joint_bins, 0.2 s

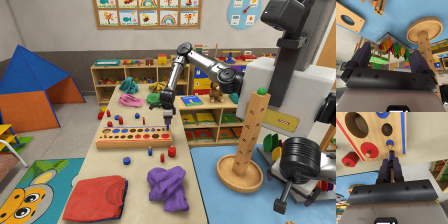R joints 58 113 -94 133 75 -57 69, 196 -510 119, 0 0 -100, -70 -71 0, 10. L joints 92 41 -87 117 115 -102 -111, 381 162 287, -40 7 -91, -18 -98 0, 94. Torso joints 298. Base. Camera 885 141 754, -63 -59 -51, -69 73 0

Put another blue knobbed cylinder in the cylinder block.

127 126 125 127 125 131 130 0 128 128 128 128 128 128 128 255 128 128 128 128
